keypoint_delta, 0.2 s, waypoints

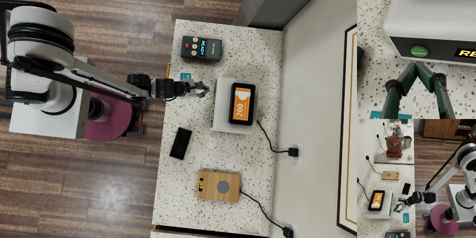R 146 975 223, 76 64 13, 17 0 -99, 0. Base. Camera 1039, 1 100 9, 100 -1 0

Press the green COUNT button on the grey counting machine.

R517500498 B500500500
